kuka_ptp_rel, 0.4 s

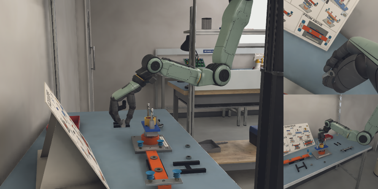R joints -29 13 94 -10 -71 17, 602 272 92, 0 1 -100, 98 21 1, 10, tips 20 40 149, 31 67 150, 8 70 151, -13 49 71. Torso joints 793. Base. Camera 425 1383 389, 9 -98 -17, -100 -9 -1

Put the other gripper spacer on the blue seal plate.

PTP_REL {A1 -2.92, A2 -2.97, A3 17.66, A4 -1.20, A5 -14.94, A6 -0.22}
GRIP(0.0)
SET_thumb({thumb_x 0.0, thumb_y 2.0, thumb_z -0.9})
SET_index({index_x -0.3, index_y -1.8, index_z -1.0})
SET_middle({middle_x -0.2, middle_y -1.8, middle_z -1.0})
SET_ring({ring_x 0.0, ring_y 1.4, ring_z -2.9})
